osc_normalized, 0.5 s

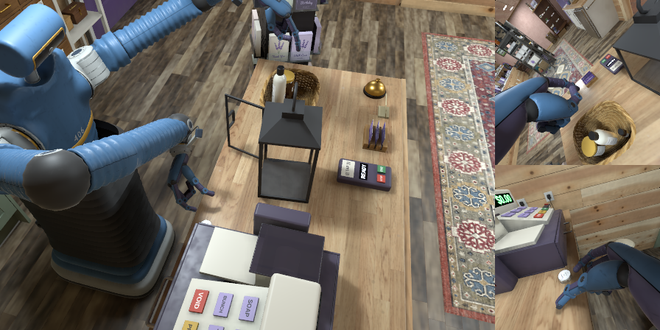R 631 -162 56, 74 -34 -58, -45 -89 -4, 36, tips 16 5 143, 15 77 142, 6 34 80, -9 31 71. L 745 284 332, 0 0 -100, -100 0 0, 0, tips 34 -90 107, 30 -118 142, 6 -31 68, -9 -28 61. Camera 924 -746 970, -16 63 -76, 97 25 0

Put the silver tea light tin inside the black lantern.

[-0.019, -0.176, -0.071, -0.007, 0.008, -0.291, 0.40, 0.000, 0.000, 0.000, 0.000, 0.000, 0.000, 0.000, 0.000, 0.000, 0.000, 0.000, 0.000, 0.000, 0.000, 0.000, 0.000, 0.000, 0.000, 1.00, 0.000, 0.000, 0.000, 0.000, 0.000, 0.000, 0.000, 0.000, 0.000, 0.000, 0.000, 0.000]
